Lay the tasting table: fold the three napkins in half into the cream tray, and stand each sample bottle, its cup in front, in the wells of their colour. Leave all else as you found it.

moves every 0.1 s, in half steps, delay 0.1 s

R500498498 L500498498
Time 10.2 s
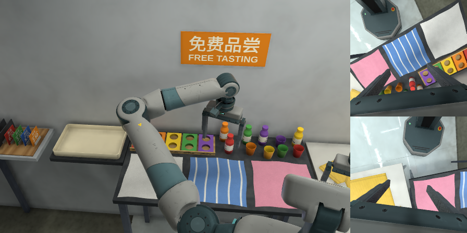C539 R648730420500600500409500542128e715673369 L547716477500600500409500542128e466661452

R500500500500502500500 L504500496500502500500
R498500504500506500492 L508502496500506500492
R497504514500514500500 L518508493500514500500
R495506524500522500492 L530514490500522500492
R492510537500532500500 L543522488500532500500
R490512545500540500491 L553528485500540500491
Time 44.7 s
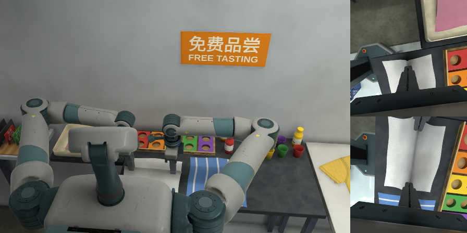C539 R498755473500600500510500599002e581688459 L452755479500600500511500599002e368680481

R500408498 L498408498e496440494
R498408498 L498406498
R496406498 L498406498
R494408500 L496408500
R486410507 L486412509
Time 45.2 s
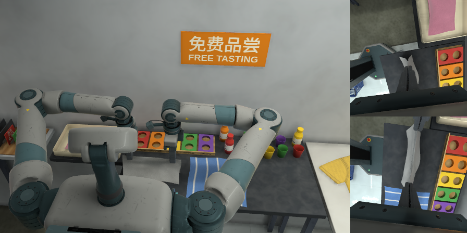C539 R498739474500600500510500599002e581679459 L452739479500600500511500599002e368671480

R477416517 L475416517
R458428534508500500500 L456428535508498500500
R439444552516498499500 L439442550516498499500
R423462564522498497500 L423462562520498499500
R416480571522498497500 L414480569522500499500
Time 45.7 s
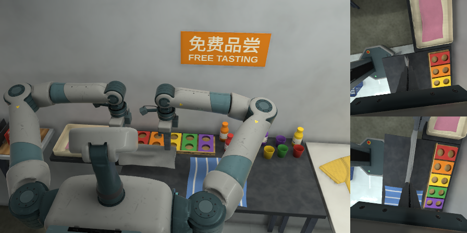C539 R490725480501600505510495599002e572669464 L444724486500600506510494599002e359662475

R412492573522500497500e412482539 L410494573522500499500e416510461
R410500575522500499500e412488535 L410500575522500499500e418516461
R410502577524500499500 L410502575522498499500e419516456
R412504577524498499500 L412502575522498499500e423520456
R412502577524498499500 L412502575522498499500e427522456
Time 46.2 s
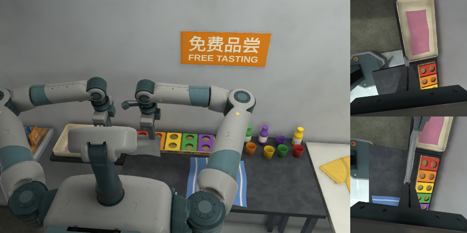C539 R473724495503598519509481598002e555666471 L427724500502598519510481598002e344664467

R412502575522498499500 L410502575522500499500e429524454
R412502575522500499500 L410502573522500499500e433524454
R412502575522500501500 L410502573522500499500
R412502577524498501500 L412500573522498499500
R412502577524498499500 L412500575522498499500
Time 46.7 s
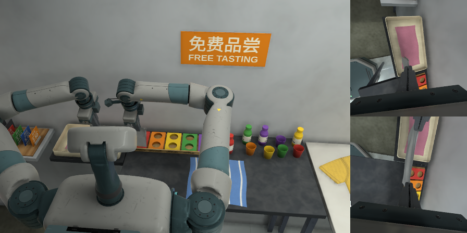C539 R456725509503595531509468594002e537665475 L410725514503595532509468594002e331668458

R412502577524498499500 L412500575522498499500
R412502577522498499500 L412500575522498499500
R412502575522498499500 L410500573522500499500
R412502575522498499500 L412500573522500499500
R412500575524500501500 L412500573522500499500e462518458
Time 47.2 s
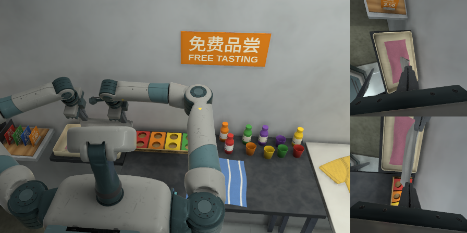C539 R438725524504590544507456590002e519665476 L393725529504590544508456589002e322673449

R414500575524500499500 L414500573522498499500
R420500571522498501500 L418498569522498499500
R429500562520498499500 L427498560518498499500
R445500549516498499500 L442498545514500499500
R462498534 L460496532510500499500
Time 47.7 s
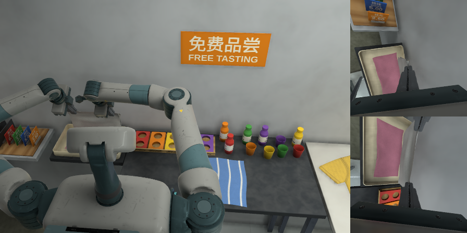C539 R424726536505584554507446584002e504667475 L378726541504584554507446584002e317676444

R479498519508500502500 L477496517508500500500
R492498508
R498498502
hold
hold
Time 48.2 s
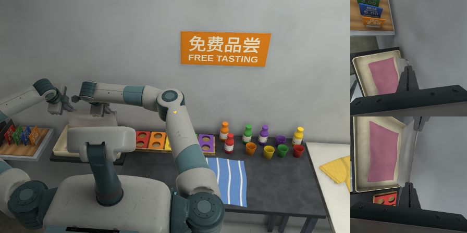C539 R420726540505582557507443582002e498668474 L374726544505582557507442581002e315677442

hold
hold
hold
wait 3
R502502498 L502502500
R502508500 L502506500
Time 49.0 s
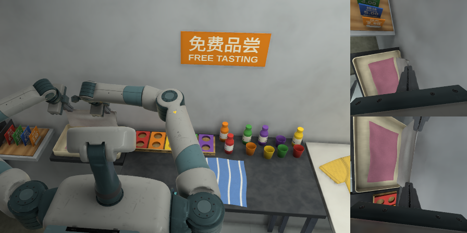C539 R420726540505582557507443582002e498668474 L374726544505582557507442581002e315677441

R502518502 L502518502
R502528504 L502528504
R502534506 L502534506
R502538506 L504538506
R502538504 L502538506
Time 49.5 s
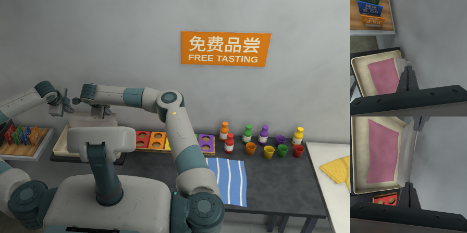C539 R420731541505582557507443582002e498671474 L374730545505582557507442582002e316679442

R502540502 L502538504
R502538496 L502538496
R501536488 L501536488
R501530478 L501530476
R500526468 L498526470
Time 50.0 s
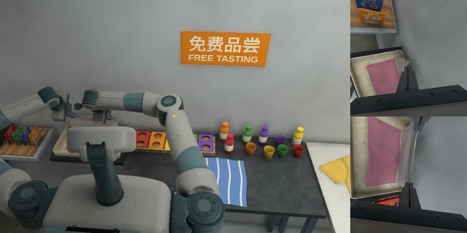C539 R420738541505582557507443582002e497675474 L374737545505582557507442581002e316682442

R500522464 L500522464
R500522462 L500522464
R500524464 L498522464
R500524464 L498524464
R500526466502500500500 L498524464502500500500
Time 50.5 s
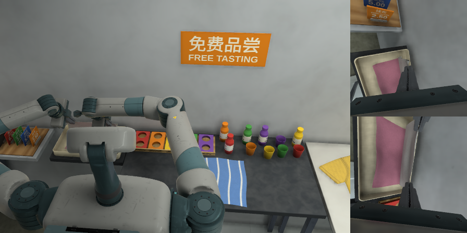C539 R420743535505582557507442581002e499677475 L374743539505582558507442581002e312685438

R500524466 L498526466
R500526466 L498526466e487504481
R500526466502500500500 L500526466502500500500
R500528468502500498500 L500526466
R500526468 L498526468502500500500
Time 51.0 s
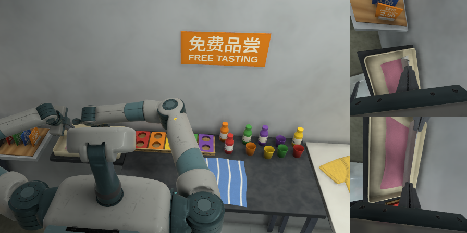C539 R419749529505581558507441581002e499680475 L373748533505581558507441581002e310686434

R498526468504500500500 L498526468502500500500
R498526468 L498528468
R498528466 L500528466504500500500
R500528468502500500500 L500526468
R500528466 L500528468
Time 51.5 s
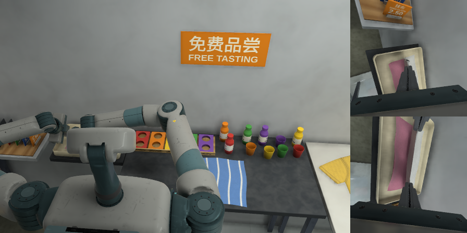C539 R419753524505580560507440580002e499682475 L373753528505580559507440580002e308688430

R500528468502500500500 L498526468502500500500
R498528468 L498526468502500500500
R498526470504500500500 L498526468
R499522474 L499522474502500500500
R501516478 L501516480502500500500
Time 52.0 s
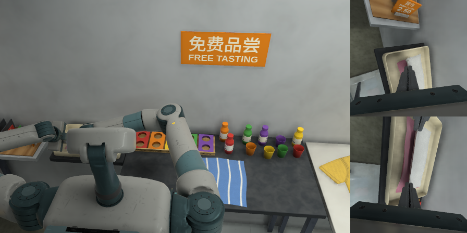C539 R418760517505579561506439579002e498686475 L372759521505579561506439579002e306690426

hold
hold
hold
hold
R502498498500500500510 L500498498500500500510
hold
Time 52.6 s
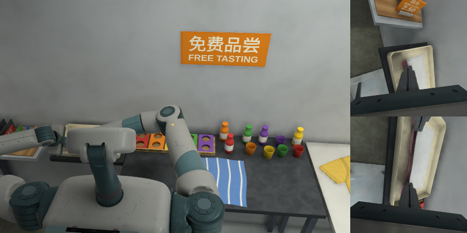C539 R418761515505579561506438579002e498687475 L372761520505579561506439579002e305691425

hold
L502496498
R502498498500500500508 L502496498500500500508
hold
R502496498
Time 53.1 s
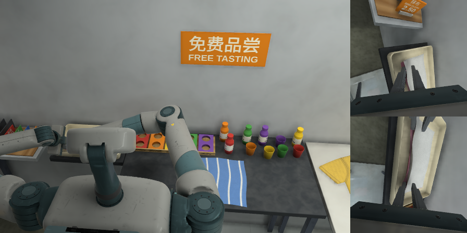C539 R418762515505579561506439579020e498687475 L372761520505579561506439579020e305691425

R500492494 L502494494
R500488492 L502488492
R499482486 L501480486
R501476480 L501474480
R501472478 L501470478
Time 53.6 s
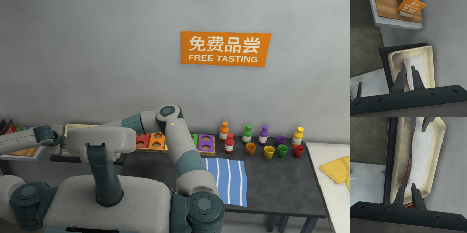C539 R418760514505579561506439579020e497686475 L372759518505579561506439579020e305690424

R501468476 L501468476
R501464476498500500500 L499464476
R501456474496500500505 L498458472496500502505
R500442470492500500500 L498444470492500502500
R498430468488500501503 L500430468486500501508
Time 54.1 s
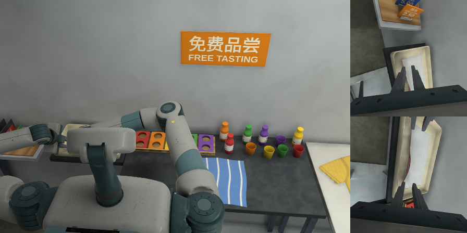C539 R418753510505580560506440580025e498682475 L372753514505580560507440579025e303688420

R498422466484500501500 L500420466484500501500
R498418466482500501500 L500418466482500501500
R498428470484500501500 L500426470484500503500
R501440476488500501500 L501440476486500503500
R501462484492500500500 L501462484
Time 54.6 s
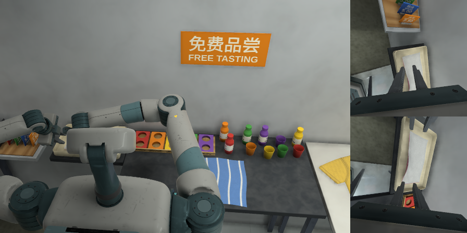C539 R417740504504585552506447585028e499675475 L371740508504585552507447585028e303684419

R501478490496500500503 L501478490496500500503
Le500488498
hold
hold
L502498498
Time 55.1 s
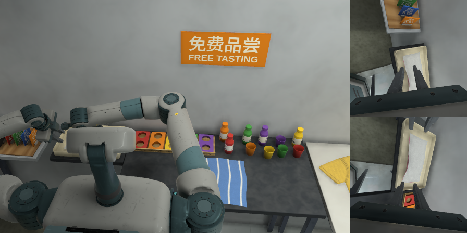C539 R417736503504586550506450586031e499672474 L371736507504586550507450586031e303681420

hold
hold
R514498495498500500500 L514500495498500500500
R532500490 L532500490496500500500
R565502484494502502500 L565502482494500500500
R597506477490502503503 L597504477490502503503
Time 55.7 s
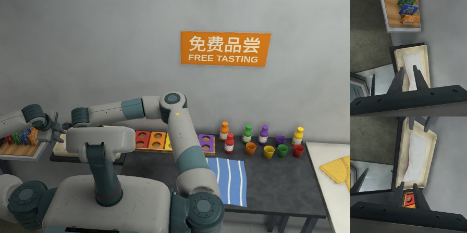C539 R419737502504587549506450587031e501672475 L373737507504587549507451587031e303681421

R619506471488502503500 L619506471488502503500
R630508467486500501500 L630506469488502503500
R632508467486500501500 L632508467488500503500
R632508465486500501500 L632508467488500501500
R632508465486502501500 L632508467486500501500e593488615
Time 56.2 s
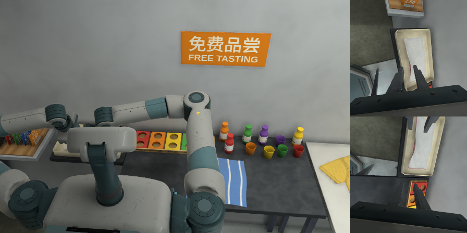C539 R444738497503591542507458590034e526673477 L398738501503591542508458590034e317679444

R634508464486502501503 L632508467486500501503e604484612
R634508464486502501500 L632506467486502501500
R634508464486500501500 L632508465486500503503
R634508466486500499500 L632506467486502501500
R632508465486500499503 L634508464486500501500
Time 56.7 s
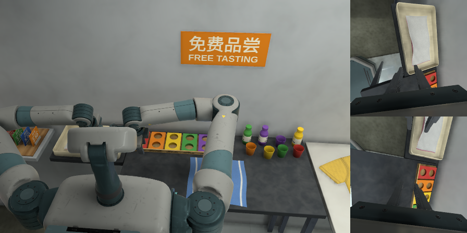C539 R469740491502594534508466594037e552675473 L423740495503594534508466594039e337677464

R632508467486502499500 L634508466488502501500
R632506465486502501500 L632508465488500501503
R632506467486502501500 L632506467488500501500e636496564
R632506465486500501500 L632506465486500501500e639494556
R632508465486500501500 L632506467486502501500
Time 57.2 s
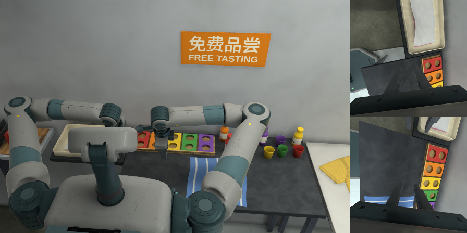C539 R492742486502596527509473596040e572677465 L446742490502596526509473596042e357676476

R632508465486500501504e621510411 L632506467486502501500
R632508465486502501500e615510405 L632508467488502501500
R630508465486502501505e611508400 L632508467488500501504
R630508465486502501500e600506396 L630508465488500501500
R630506467486500501500 L630506467488500501503
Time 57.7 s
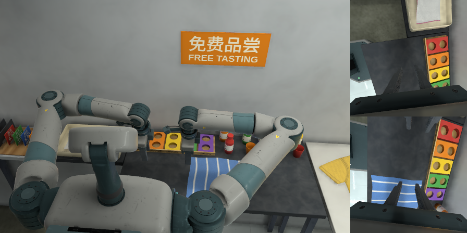C539 R517743480501598518509482598045e596679448 L471743485501598518510482598046e384676485

R630506467486500501500 L630506465488502501500
R630506467486500501503 L630506467488502501500
R630506465486502499500 L630508465488502499500
R628506465486502499500 L630508467488500499503
R628508465486502499500 L628510467486500499500
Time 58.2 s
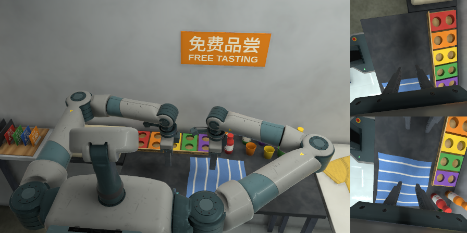C539 R542745474500600509510491599048e613681426 L496745479500600509510491599049e410678486

R624514467486500501500 L626514467486500499500
R612526470488500501500 L612528470488500501500
R595540475490500501503 L595542475492500498500
R565554480e517514453 L565556482
R539566488 L539566488498500498500
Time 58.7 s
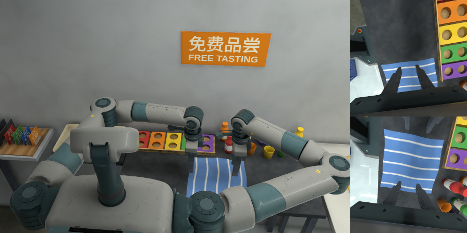C539 R564750468499600501510499599051e622684408 L519750473499600501510499599049e433683482

R518572493 L518572493
R508572496 L506574498e514544493
R502564498 L502564498e506534496
R500550498 L500550498
R498536498 L498534498
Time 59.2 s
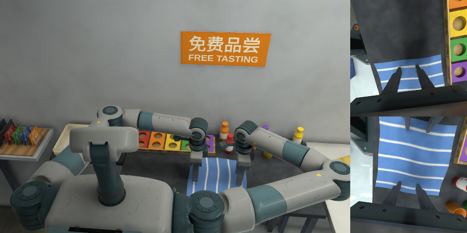C539 R568763467500600500510500599051e624687404 L522763473499600500510500599049e438691480

R498522498 L498522498
R498514498 L498514498
L498510498
R498506498500500500497
hold
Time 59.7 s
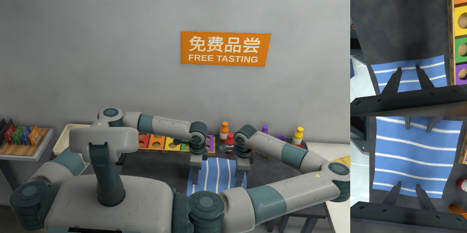C539 R568767467500600500510500599050e623689404 L522767473500600500510500599049e438693480

hold
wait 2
R498504500500500500495 L498506498500500500494
hold
hold
R498504498500500500497
